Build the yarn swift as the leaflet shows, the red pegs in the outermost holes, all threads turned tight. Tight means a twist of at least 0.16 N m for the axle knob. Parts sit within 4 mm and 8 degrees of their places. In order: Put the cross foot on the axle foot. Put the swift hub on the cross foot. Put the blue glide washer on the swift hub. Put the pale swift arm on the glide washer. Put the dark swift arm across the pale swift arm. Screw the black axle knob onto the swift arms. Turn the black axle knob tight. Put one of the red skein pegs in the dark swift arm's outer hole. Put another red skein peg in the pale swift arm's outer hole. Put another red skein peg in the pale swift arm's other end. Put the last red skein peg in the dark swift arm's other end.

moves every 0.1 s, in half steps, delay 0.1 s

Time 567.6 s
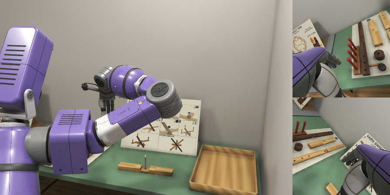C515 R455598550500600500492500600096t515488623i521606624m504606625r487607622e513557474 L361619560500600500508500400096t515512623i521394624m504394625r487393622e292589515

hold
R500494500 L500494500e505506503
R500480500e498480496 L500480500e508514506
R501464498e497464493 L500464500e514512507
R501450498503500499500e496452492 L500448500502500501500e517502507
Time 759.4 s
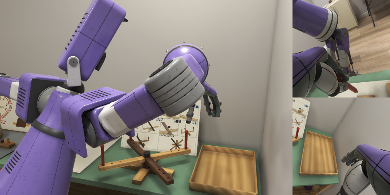C515 R544576488500600500576500565096t515488623i521606624m504606625r487607622e513529397 L392631582499600501493499600002t515464624i524449626m506443626r490458556e339564562

L628486455
L627488453
L628490452
L626490451499498497500
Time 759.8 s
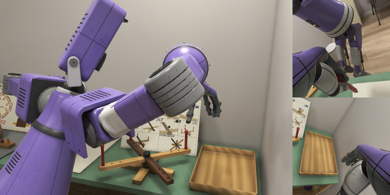C515 R544575488500600500576500565096t515488623i521606624m504606625r487607622e513529397 L418629572499600501493499600002t515464624i524449626m506443626r490458556e350568576

L626490448
L625490445e615516562
L623490444
L623490441
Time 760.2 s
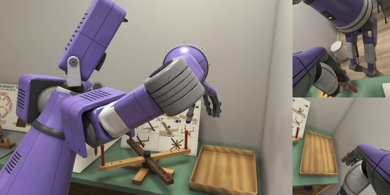C515 R544575488500600500576500565096t515488623i521606624m504606625r487607622e513529397 L444626562499600501492498600002t515464624i524449626m506443626r490458556e371573591

L621492437499500497500
L619492436e636508518
L620492435e638500507
L621492433
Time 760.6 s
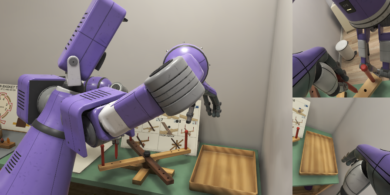C515 R544576488500600500576500565096t515488623i521606624m504606625r487607622e513529397 L466625551499600501492499600002t515464624i524449626m506443626r490458556e399575598

L619492433501500498500
L619492433
L619494433e629496457
L619494433e621492447
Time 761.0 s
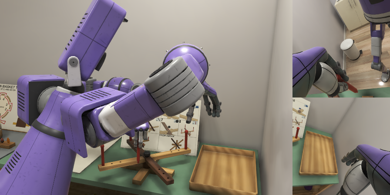C515 R544575488500600500576500565096t515488623i521606624m504606625r487607622e513529397 L493623535499600502493498600002t515464624i524449626m506443626r490458556e428575594

L619496433e616494437
L605508443e595502436
L584520456
L554532471m500508496r500499500
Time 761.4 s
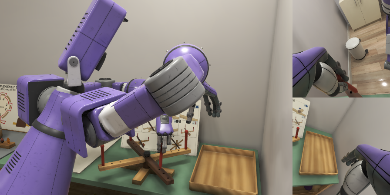C515 R544576488500600500576500565096t515488623i521606624m504606625r487607622e513529397 L514622524499600502493498600002t515464624i524449626m506443626r490458556e451574582

L523536487
L508524498
hold
hold
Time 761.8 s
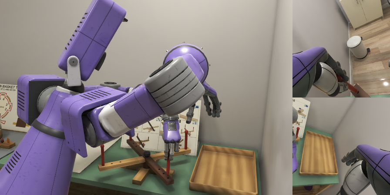C515 R544576488500600500576500565096t515488623i521606624m504606625r487607622e513529397 L521628520500600502493498600002t515464624i524449626m507444626r490457556e458578577

hold
L499504502499500497500
L497506501498500496500
L498508499497500498500
L500508500
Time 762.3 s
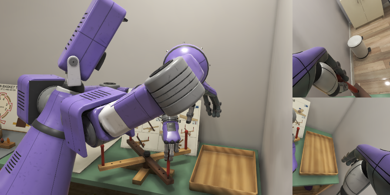C515 R544576488500600500576500565096t515488623i521606624m504606625r487607622e513529397 L521629520502600501492499600002t515464624i524449626m507444626r490457556e457578577

L500510500
L500512500
L500514500
L500514500
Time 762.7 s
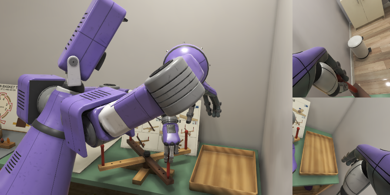C515 R544576488500600500576500565096t515488623i521606624m504606625r487607622e513529397 L521631520502600500492500600002t515464624i524449626m507444626r490457556e456580577

L500512500
L500510500
hold
hold
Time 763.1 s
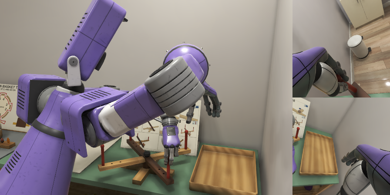C515 R544576488500600500576500565096t515488623i521606624m504606625r487607622e513529397 L521633520502600500492500600002t515464624i524449626m507444626r490457556e456581577

hold
L498500499t502488496i498504498
hold
L498500499
L497500498
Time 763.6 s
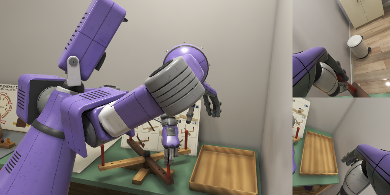C515 R544576488500600500576500565096t515488623i521606624m504606625r487607622e513529397 L520633520502600500492500600003t515464624i524448626m507444625r490457556e456582577

hold
hold
hold
L497500501
L496500499
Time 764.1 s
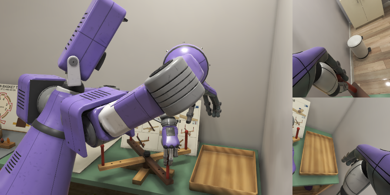C515 R544576488500600500576500565096t515488623i521606624m504606625r487607622e513529397 L520633519502600500492500600003t515464624i524448626m507444626r490457556e456582577

hold
L498500499
hold
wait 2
Lt501494498i499502499m499504498
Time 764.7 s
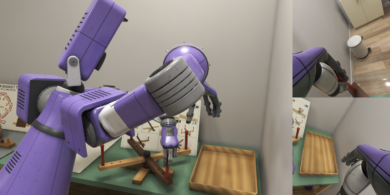C515 R544576488500600500576500565096t515488623i521606624m504606625r487607622e513529397 L519633519502600500492500600003t515464624i524448626m507444625r490457556e456582578

L500498500t500499500i500501500m500501500
Lt500501500i500499500m500499500
L500496500t500502500i500498500m501498500
L500494500t500502500i500497500m500498500
